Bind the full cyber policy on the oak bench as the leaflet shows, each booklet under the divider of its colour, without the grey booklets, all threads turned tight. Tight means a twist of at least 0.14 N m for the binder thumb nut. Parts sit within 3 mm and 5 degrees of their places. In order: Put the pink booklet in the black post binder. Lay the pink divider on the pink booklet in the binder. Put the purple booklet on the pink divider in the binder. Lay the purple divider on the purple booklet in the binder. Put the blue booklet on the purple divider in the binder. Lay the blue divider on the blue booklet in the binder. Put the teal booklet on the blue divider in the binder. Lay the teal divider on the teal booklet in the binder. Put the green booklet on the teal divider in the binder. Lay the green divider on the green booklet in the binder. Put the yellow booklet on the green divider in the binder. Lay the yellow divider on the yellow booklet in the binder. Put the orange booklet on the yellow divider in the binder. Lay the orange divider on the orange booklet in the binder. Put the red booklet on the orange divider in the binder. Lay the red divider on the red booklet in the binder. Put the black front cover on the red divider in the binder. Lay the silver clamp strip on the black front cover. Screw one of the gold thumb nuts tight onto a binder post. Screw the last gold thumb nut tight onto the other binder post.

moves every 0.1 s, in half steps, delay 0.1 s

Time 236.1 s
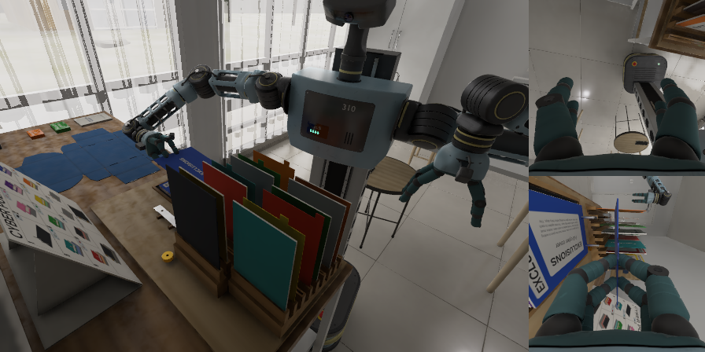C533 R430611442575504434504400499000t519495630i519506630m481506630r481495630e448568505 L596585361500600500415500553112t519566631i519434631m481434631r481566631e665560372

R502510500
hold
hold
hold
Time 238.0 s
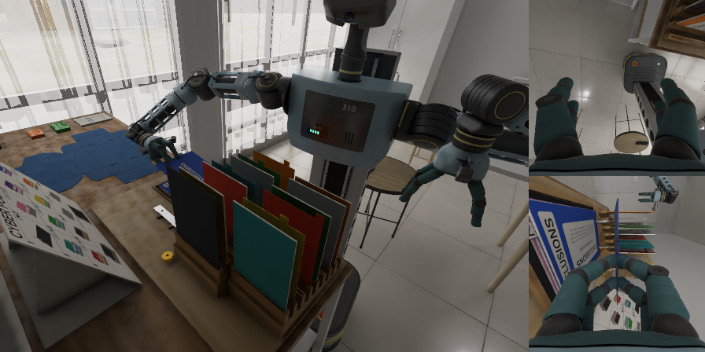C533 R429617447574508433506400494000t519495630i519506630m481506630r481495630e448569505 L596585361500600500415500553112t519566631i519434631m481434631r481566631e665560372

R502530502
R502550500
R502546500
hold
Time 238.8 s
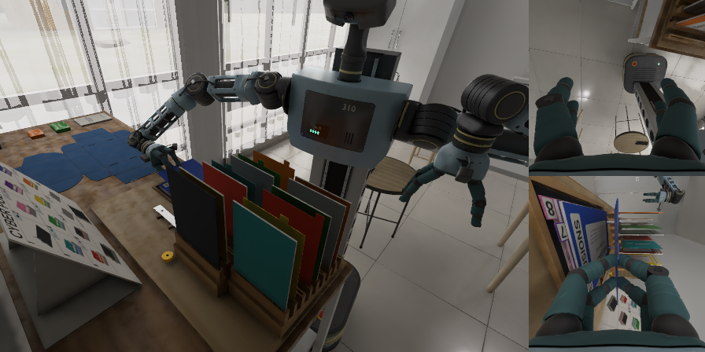C533 R429624447574508433506400494000t519495630i519506630m481506630r481495630e447573501 L596585361500600500415500553112t519566631i519434631m481434631r481566631e665560372

R502508500
R502514502
R502518502
R502518500502500502500
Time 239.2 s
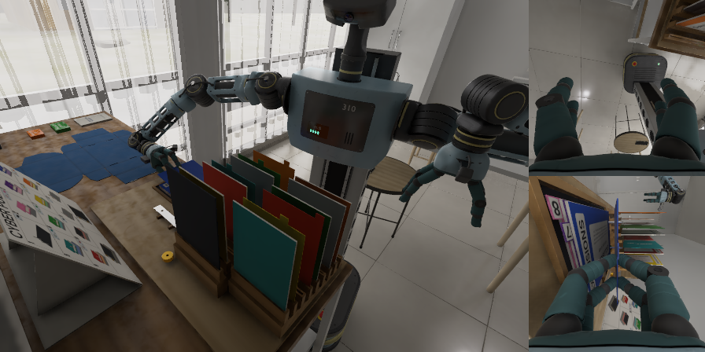C533 R429626447574508433506400494000t519495630i519506630m481506630r481495630e447574500 L596585361500600500415500553112t519566631i519434631m481434631r481566631e665560372

R502514500
R502508500
hold
hold
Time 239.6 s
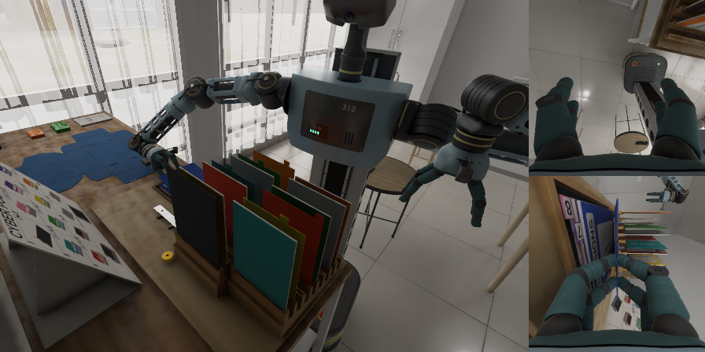C533 R429629447574510433507400493000t519495630i519506630m481506630r481495630e446575499 L596585361500600500415500553112t519566631i519434631m481434631r481566631e665560372

hold
Rt500515492i500473482m500474483r500523486
Rt500505497i500490495m500490495r500508496
Rt500499500i500501500m500501500r500499500
Rt500497500i500503500m500503500r500497500
Rt500497500i500504500m500504500r500497500
hold
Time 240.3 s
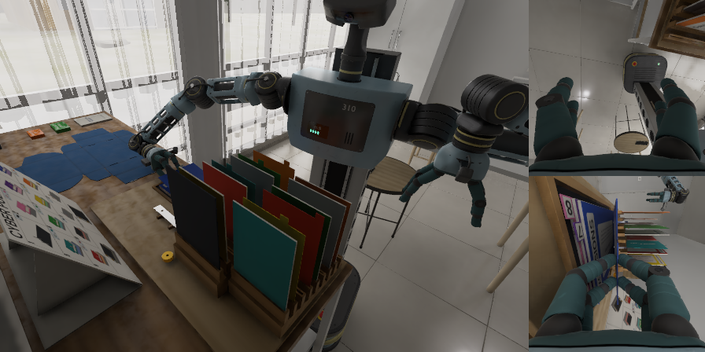C533 R429629447574510433507400493000t519493631i519508631m481508631r481493631e446575499 L596585361500600500415500553112t519566631i519434631m481434631r481566631e665560372

Rr500498500
Rt500499500r500498500
Rt500499500
R502500500504500504500r500498500
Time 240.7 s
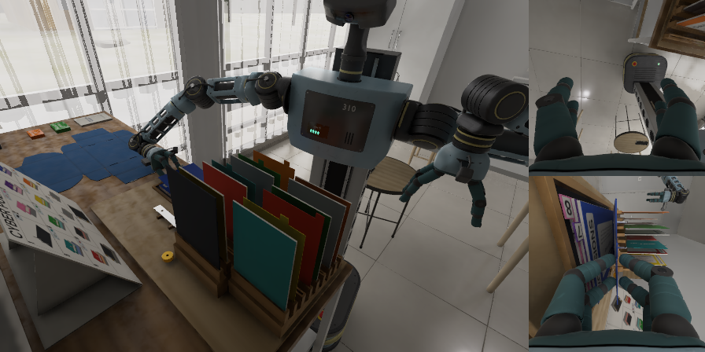C533 R429629447574510434507400493003t519491630i519511631m481511631r481491630e446575499 L596585361500600500415500553112t519566631i519434631m481434631r481566631e665560372

R502500500507500510500t500499500
R504498500517500519500r500497500
R504496498525500527500
R506494498530500534500r500499500
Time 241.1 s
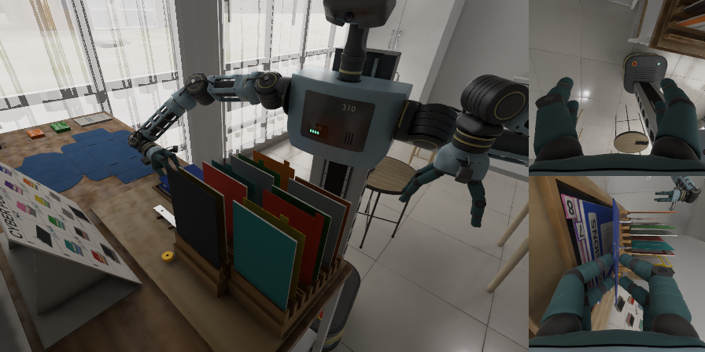C533 R430629447573520435514402486005t519490630i519511631m481511631r481489630e447573501 L596585361500600500415500553112t519566631i519434631m481434631r481566631e665560372

R506494498532500538500r500501500
R502494500530500538500m500499500
R496494506528500534500
R481494517521500523500r500501500
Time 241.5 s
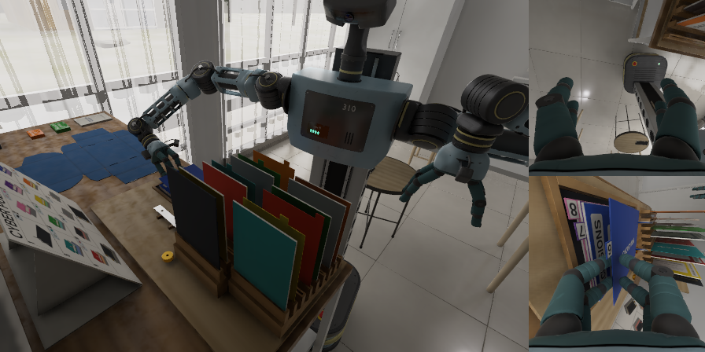C533 R430629447566547441535412469005t519490630i519511631m481511631r481489630e451564510 L596585361500600500415500553112t519566631i519434631m481434631r481566631e665560372

R470494528513500515500
R464484532506498508500
R469468524502496506500
R488442497499488512500t500499500m500501500r500499500
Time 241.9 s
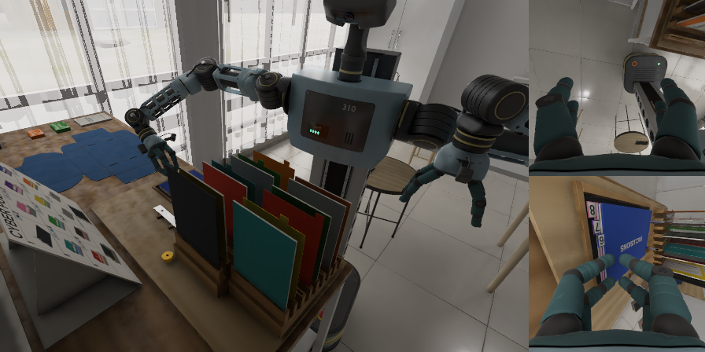C533 R425628451561557445543418462005t519490630i519511631m481510631r481490630e452562512 L596585361500600500415500553112t519566631i519434631m481434631r481566631e665560372

R508422466499478518500i500501500r500499500
R528410435498466528500t500499501m500502501r500498501e502496504
R539408416498460534500t500499501e492506492
R543408404498456536500
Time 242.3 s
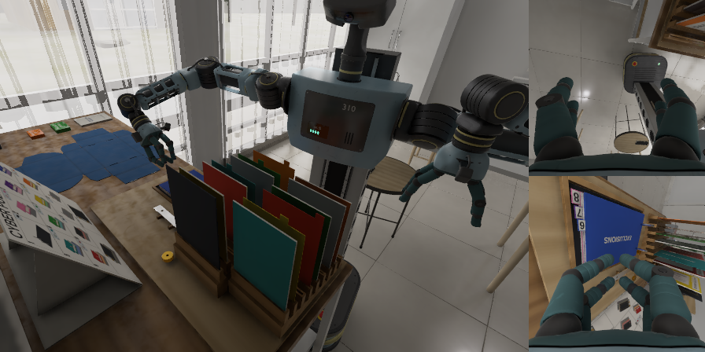C533 R426615445561565454558424470006t519489631i519511631m481511631r481489630e453561513 L596585361500600500415500553112t519566631i519434631m481434631r481566631e665560372

R543408402496454536500m500501500
R543410402496454536500
R545410404496456538500
R547410404496456538500
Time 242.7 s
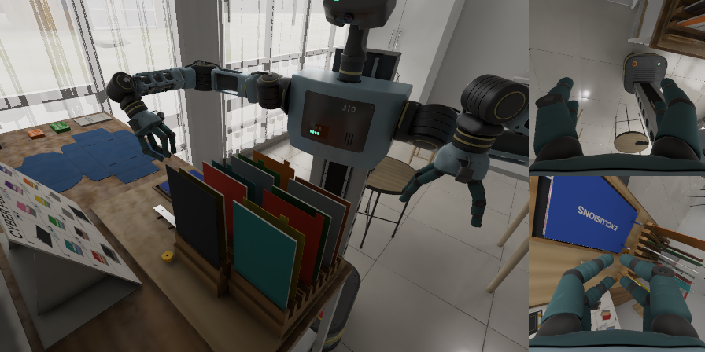C533 R433599428555578470579440490007t519488631i519512631m481512631r481488631e449563507 L596585361500600500415500553112t519566631i519434631m481434631r481566631e665561372

R547410404496456538500
R547410402496454536500
R545410402496454536500
R547410404498454536500e489466371
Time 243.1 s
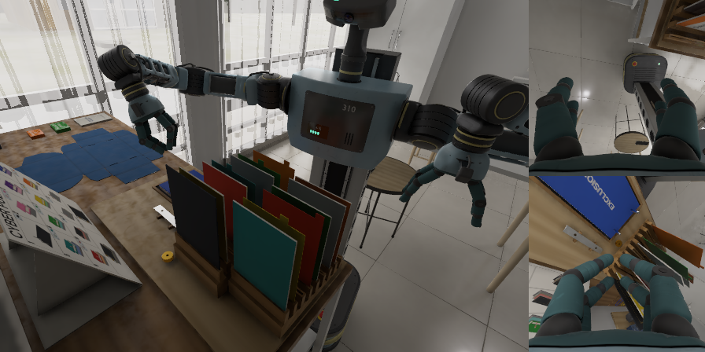C533 R440584411542589482590460514007t519488631i519512631m481512631r481488631e442563490 L596585361500600500415500553112t519566631i519434631m481434631r481566631e665561372

R547412404498456538500e501442372
R549412405496456538500e516420387
R553418405496458536500e530408395
R565434403496462534500e541408404
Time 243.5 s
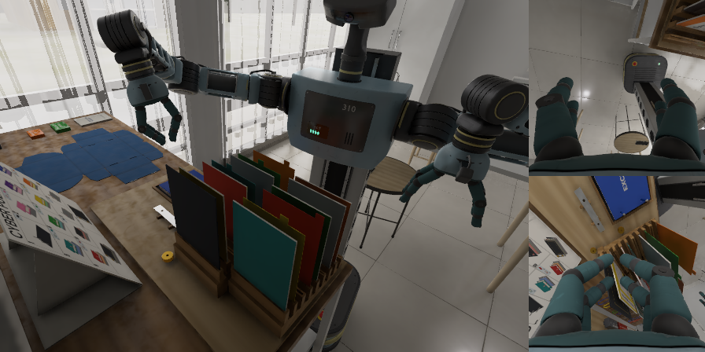C533 R448568394525596491590480540007t519488631i519512631m481512631r481488631e442555467 L596585361500600500415500553112t519566631i519434631m481434631r481566631e665560372

R578454400496466530500e551412411
R594478395497470526500e561420413
R604494393497474520500e567440407
R610502392497478518500
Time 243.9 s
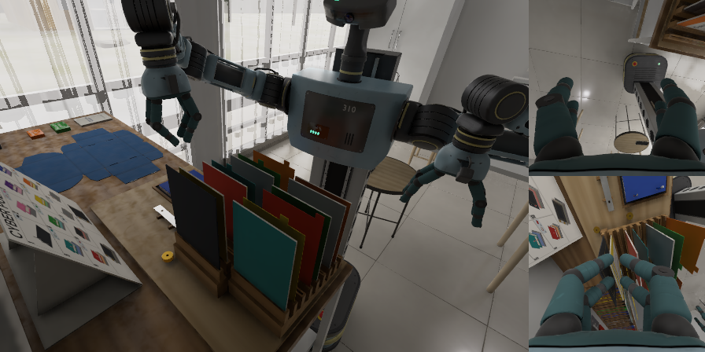C533 R461561375509599494581496558007t519488631i519512631m481512631r481488631e450539450 L596585361500600500415500553112t519566631i519434631m481434631r481566631e665561372

R612506390495480518500
R614508390495480518500
R612512394495480516500
R601526405497482514500
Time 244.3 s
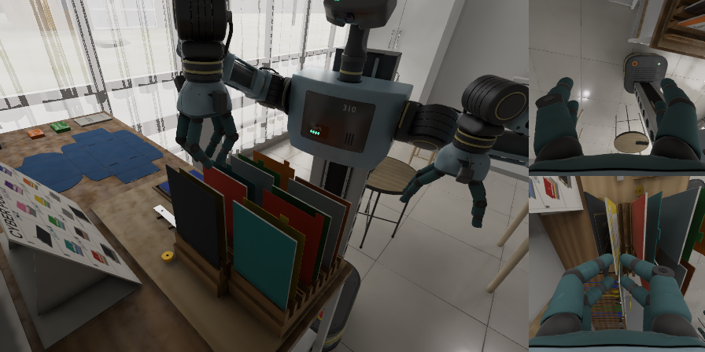C533 R481561355499600494573505568007t519488631i519512631m481512631r481488631e465533432 L596586361500600500415500553112t519566631i519434631m481434631r481566631e665561372

R584542420497486510500
R557556445496492506500
R534560468496496502500
R513556487
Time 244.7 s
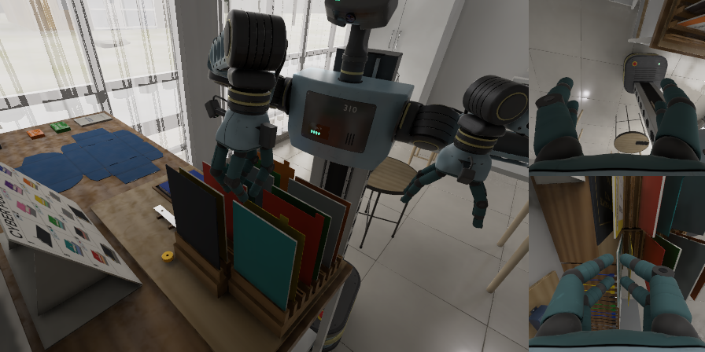C533 R495568342493600493567510574007t519488631i519512631m481512631r481488631e482535418 L597586360500600500415500553112t519566631i519434631m481434631r481566631e665561372

R504546498
R500532502
R500520502
hold
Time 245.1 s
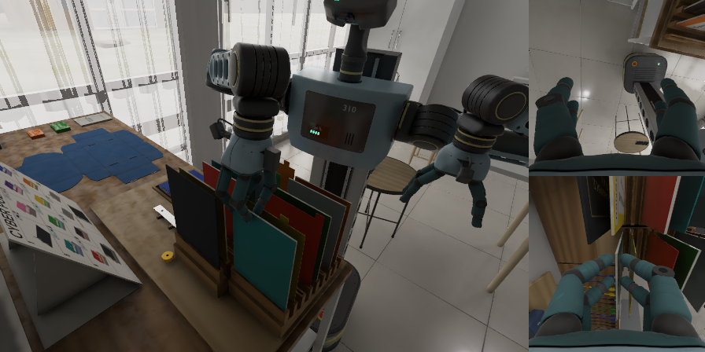C533 R496576341493599492566510574007t519488631i519512631m481512631r481488631e481538417 L596585361500600500415500553112t519566631i519434631m481434631r481566631e665561372

hold
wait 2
R500500504
Rt500505500i500496500m500495500r500505500
hold
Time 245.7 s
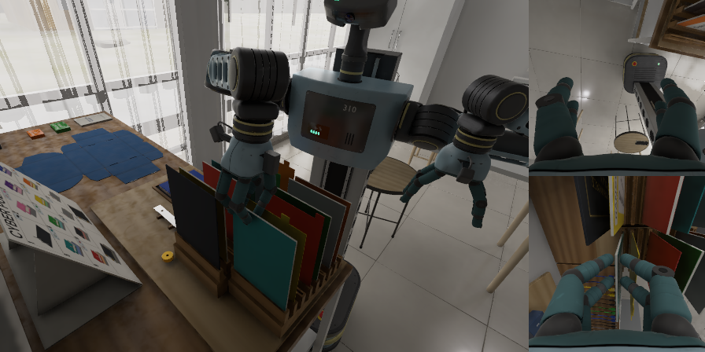C533 R496577340493599492567510574007t519488631i519512631m481512631r481488631e480539417 L596586361500600500415500553112t519566631i519434631m481434631r481566631e665561372

Rt500506500m500495500
Rt500501500i500501500m500499500r500505500
Rt500509495i500487494m500486493r500513494
Rt500518490i500474485m500473484r500525485
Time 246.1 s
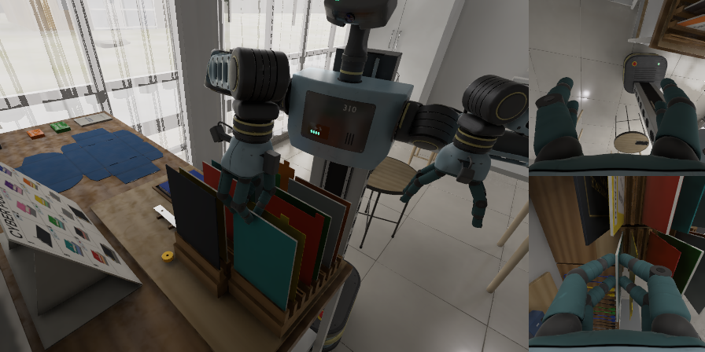C533 R496577340493599492566510574002t519492632i519510631m481510632r481492632e480539417 L596586361500600500415500553112t519566631i519434631m481434631r481566631e665561372

R500498504t500524485i500465475m500464474r500533475
R500488504t500522486i500466476
R500476504i500467477
R498452504502500498500
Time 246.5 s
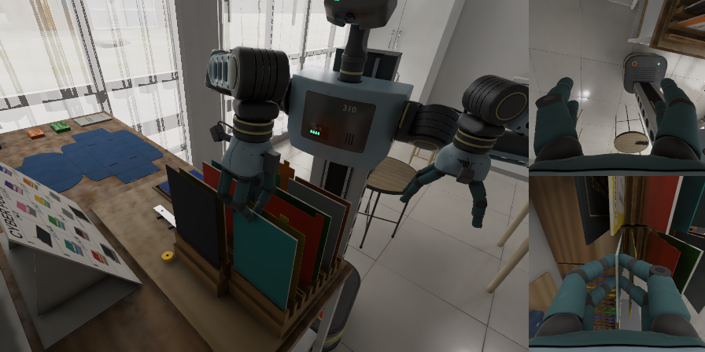C533 R496576340493599492566510574000t519494630i519508630m481508631r481494631e480538417 L596586361500600500415500553112t519566631i519434631m481434631r481566631e665561372

R496432506502500496500
R491410510497500490500
R483396517491500481500
R473384527483500473500
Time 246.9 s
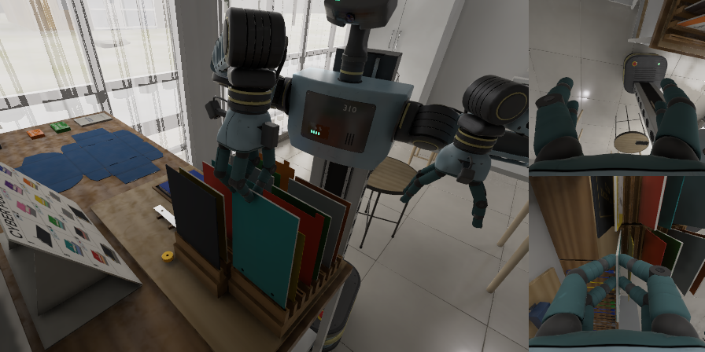C533 R495564341497600492567508574000t519494630i519508630m481508631r481494630e485535417 L597586361500600500415500553112t519566631i519434631m481434631r481566631e665561372

R462382536478500469500
R451384545472500464500
R441390555470500464500
R435396563470500464500
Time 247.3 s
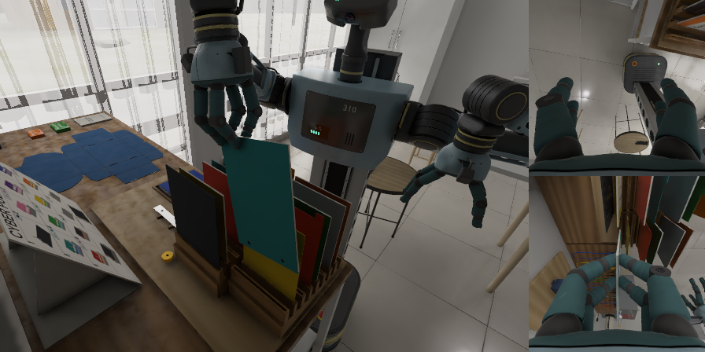C533 R489543346516596478568505573000t519494630i519508630m481508631r481494630e479529424 L596586361500600500415500553112t519566631i519434631m481434631r481566631e665561372

R430402568470500464500
R428412572472500464500
R428428578476504463500
R429460588486508461500
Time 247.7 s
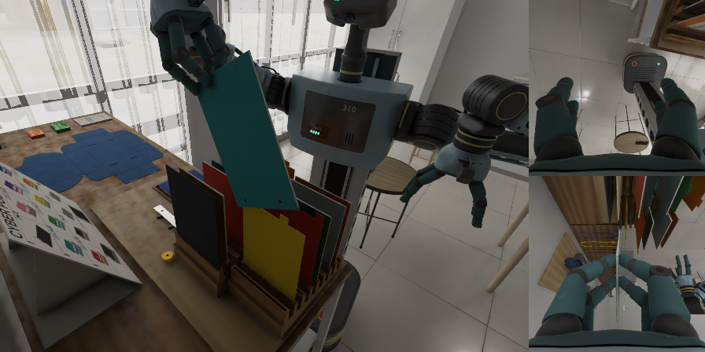C533 R477526358535585462569504572000t519494630i519508630m481508631r481494630e465527436 L596585361500600500415500553112t519566631i519434631m481434631r481566631e665561372

R430490600496512460500
R432518608504516458500
R434530615508518458500
R433538619510518458500e444564609
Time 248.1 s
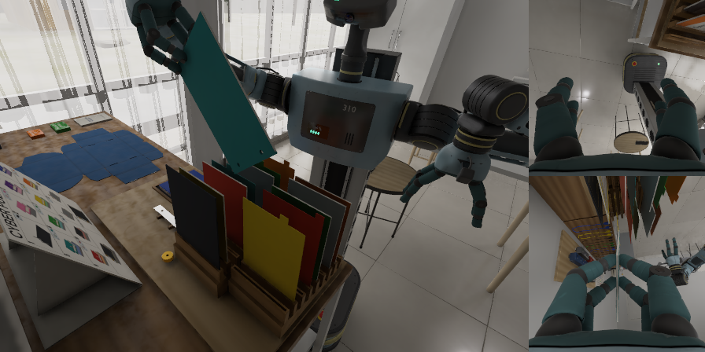C533 R465524374551573455574489566000t519494630i519508630m481508631r481494630e451534452 L596585361500600500415500553112t519566631i519434631m481434631r481566631e665561372

R435540619512518457500e458562610
R435540619512516457500e472560609
R436540617512516457500
R436540617512516457500t500520488
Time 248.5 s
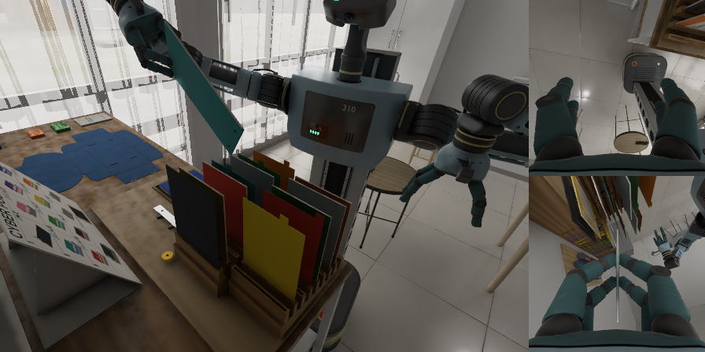C533 R454531395563561452576467556000t519495630i519508630m481508631r481494630e443546472 L596585361500600500415500553112t519566631i519434631m481434631r481566631e665561372

R436540617512518459500
R440542615512518459500
R442546611512518459500
R455560600514516457500
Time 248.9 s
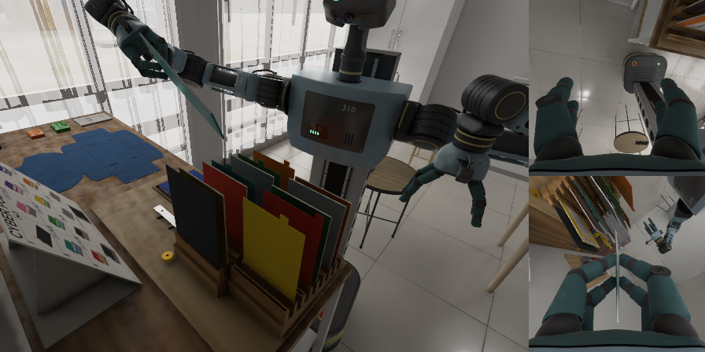C533 R443537415571547448570445545000t519495630i519508630m481508631r481494630e443555490 L596585361500600500415500553112t519566631i519434631m481434631r481566631e665561372

R467580586516514457500
R484602569516512459500
R495616558518512459500
R503624550518512459500
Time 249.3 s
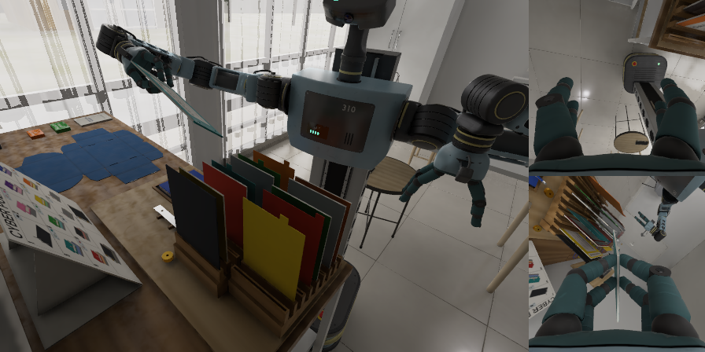C533 R438552430576533444557425533000t519495630i519508630m481508631r481494630e448561506 L596585361500600500415500553112t519566631i519434631m481434631r481566631e665561372

R505626550518512459500
R505628548518512459500i500466475m500465474
R505628550518512459500e522506529 Le502500500
R505628548520512459500e513508519
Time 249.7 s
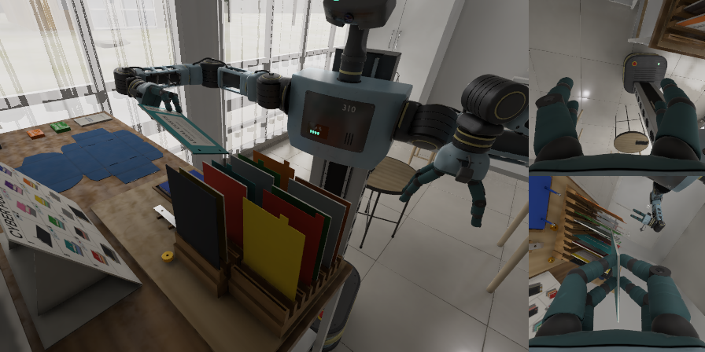C533 R438574438579518441537409521000t519495630i519508630m481508631r481495630e455562517 L596585361500600500415500553112t519566631i519434631m481434631r481566631e665561372

R505626548520512461500
R507626548518510461500
R507624548518510463500
R508612542516510467500
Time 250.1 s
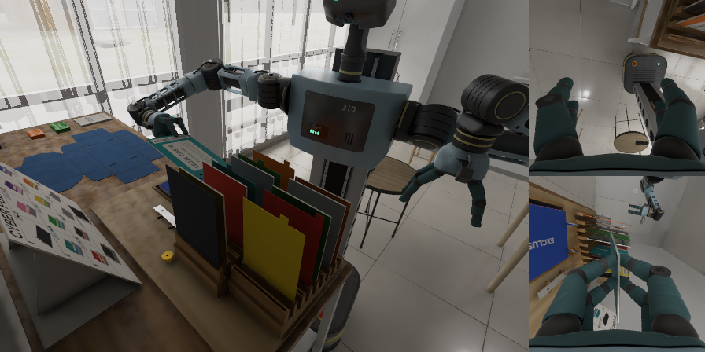C533 R439596446577505437514401509000t519495630i519508630m481508631r481495630e457563519 L596585361500600500415500553112t519566631i519434631m481434631r481566631e665561372

R506596532513508475500
R505566520
R503540510504502494500
R504518502
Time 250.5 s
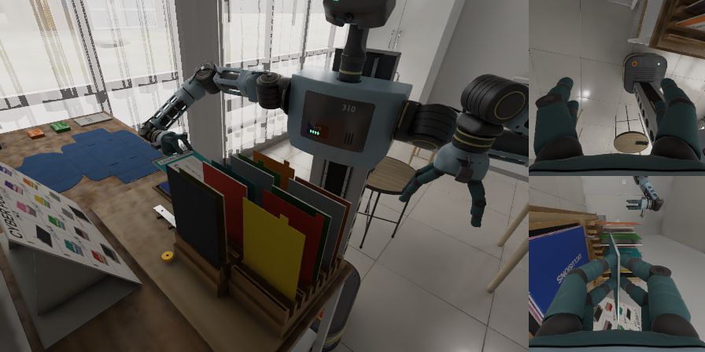C533 R439612452574498433499400502000t519495630i519508630m481508631r481495630e453565514 L596585361500600500415500553112t519566631i519434631m481434631r481566631e665561372

hold
hold
hold
Rt500519489
R502498502
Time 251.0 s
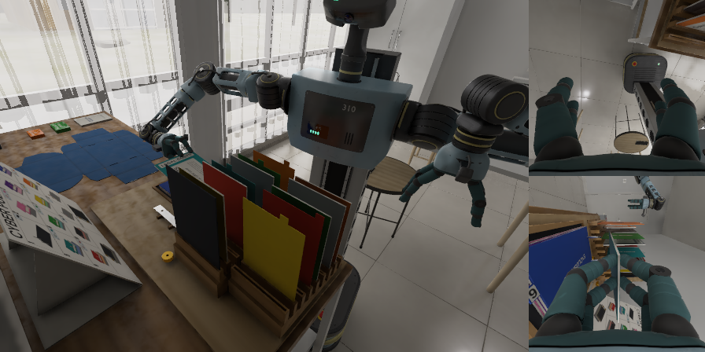C533 R439614452574499433499400501000t519495630i519508630m481508631r481495630e452566513 L596585361500600500415500553112t519566631i519434631m481434631r481566631e665561372

R500500506
R497504514
R497510522
R494514528498500502500
R494512528
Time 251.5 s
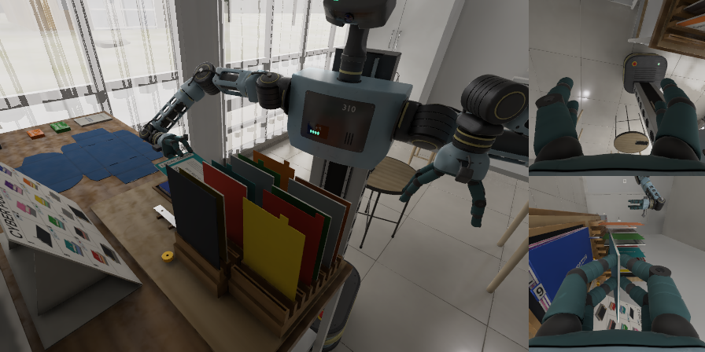C533 R439615453574499433499400501000t519495630i519508630m481508631r481495630e452566512 L596585361500600500415500553112t519566631i519434631m481434631r481566631e665561372

R497510522
R499506514
R502508506
R502528502
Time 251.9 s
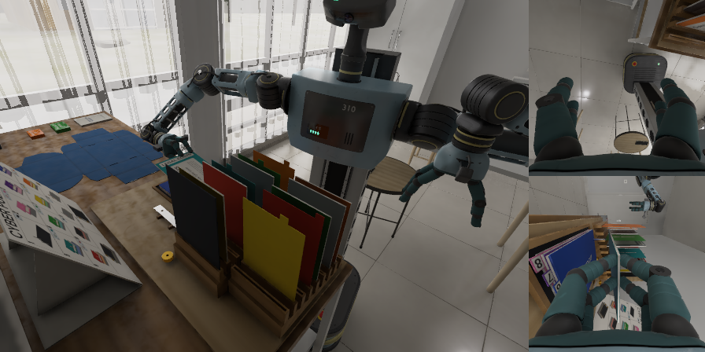C533 R438617457574499433500400501000t519495630i519508630m481508631r481495630e452567511 L596585361500600500415500553112t519566631i519434631m481434631r481566631e665561372

R504550500
R502546500
hold
hold
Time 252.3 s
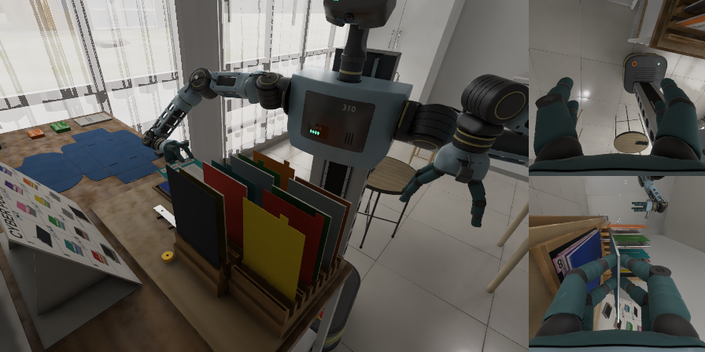C533 R438624458574498433499400502000t519495630i519508630m481508631r481495630e449570507 L596585361500600500415500553112t519566631i519434631m481434631r481566631e665561372

hold
R504498502500500502500
hold
Rt500518490i500465474m500465473r500531477
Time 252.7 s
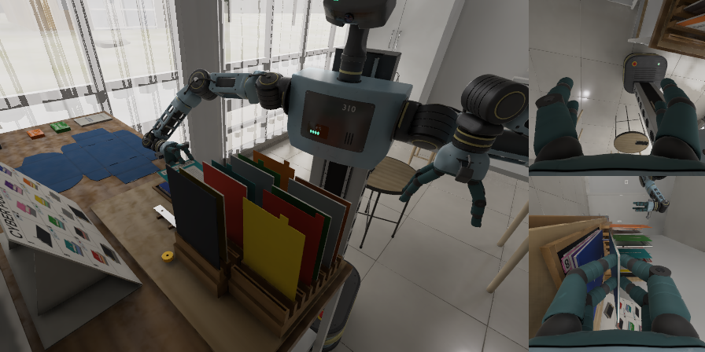C533 R438625458574499433500400501000t519495630i519508630m481508631r481495630e449570506 L596585361500600500415500553112t519566631i519434631m481434631r481566631e665561372

hold
R502502500
R502506500500500500500
R502508500502500502500
R502508500504500504500
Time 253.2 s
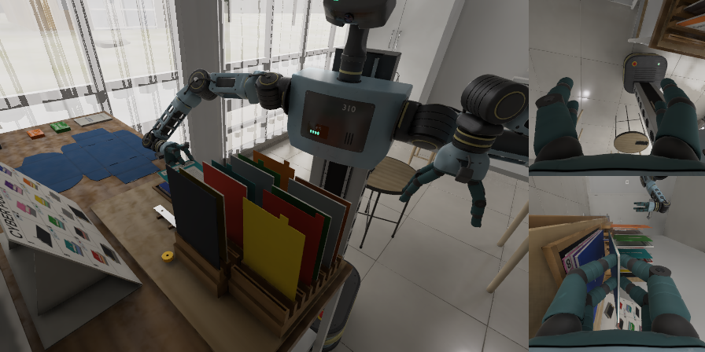C533 R438625458574499433500400501000t519495630i519508630m481508631r481495630e449570506 L596585361500600500415500553112t519566631i519434631m481434631r481566631e665561372

R502506500504500506500
R502502500504500504500
hold
R502500500502500502500
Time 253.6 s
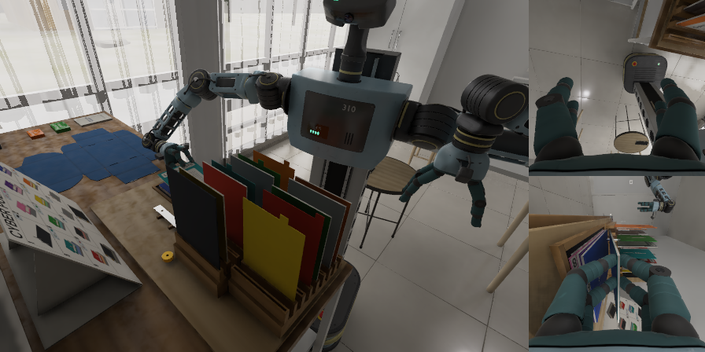C533 R438627457574503433503400499000t519495630i519508630m481508631r481495630e449570506 L596585361500600500415500553112t519566631i519434631m481434631r481566631e665561372

hold
R502498502
hold
Rt500514493i500472482m500471481r500525484
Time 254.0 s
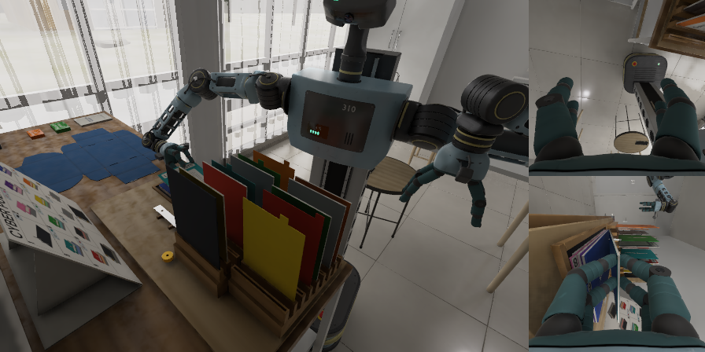C533 R438627457574504433504400498000t519495630i519508630m481508631r481494630e449570507 L596585361500600500415500553112t519566631i519434631m481434631r481566631e665561372

Rt500505498i500490495m500489495r500509496
Rt500499500i500501500m500501500r500499500
Rt500497500i500503500m500503500r500497500
hold
hold
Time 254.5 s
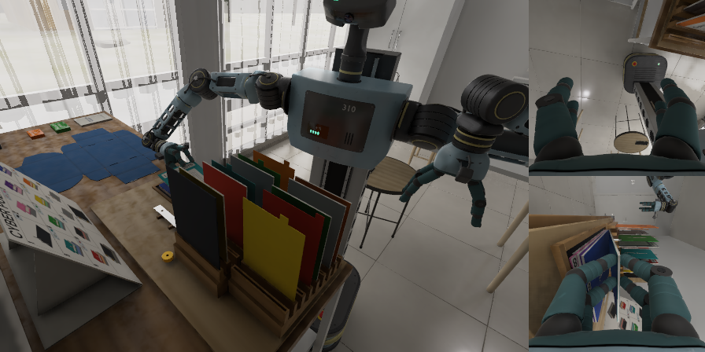C533 R438627457574504433504400498002t519493630i519511631m481510631r481492631e449570507 L596585361500600500415500553112t519566631i519434631m481434631r481566631e665561372

hold
R502500500504500504500i500499500
R502500500508500508500
R504500498515500517500
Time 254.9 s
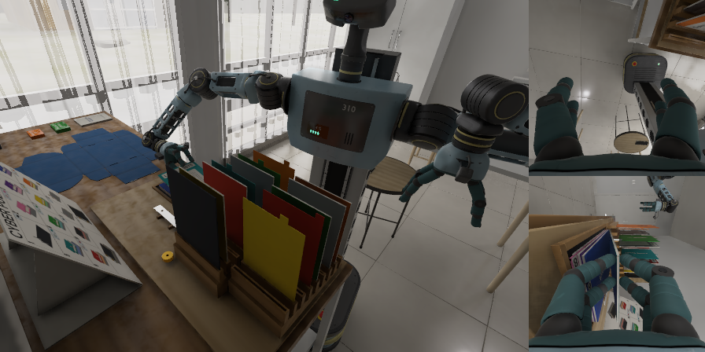C533 R438627457574506433505400497004t519491630i519511631m481511631r481491630e449570507 L596585361500600500415500553112t519566631i519434631m481434631r481566631e665561372

R506500498523500525500
R506498498530500534500
R506498498532500536500e539472558
R504498498532500538500
